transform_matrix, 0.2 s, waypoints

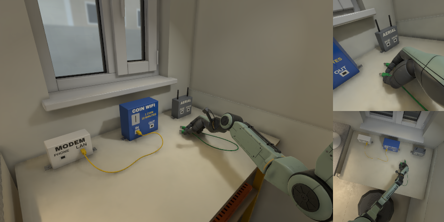R 693 -74 23, 53 54 -65, 70 -71 -1, 2, tips 20 40 148, 22 69 149, 8 52 79, -13 50 71. Base. Camera 102 434 472, 77 -49 -40, -53 -85 3
matrix: 0.471 0.703 0.533 0.693 0.454 -0.712 0.537 -0.074 0.756 -0.011 -0.654 0.023; gripper: 0.002; thumb: 0.020 0.040 0.148; index: 0.022 0.069 0.149; middle: 0.008 0.052 0.079; ring: -0.013 0.050 0.071
base: 0.000 0.000 0.000

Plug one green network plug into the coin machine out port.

matrix: 0.471 0.703 0.533 0.693 0.454 -0.711 0.537 -0.074 0.756 -0.010 -0.654 0.037; gripper: 0.000; thumb: 0.021 0.045 0.147; index: 0.023 0.064 0.148; middle: 0.008 0.053 0.077; ring: -0.013 0.050 0.069
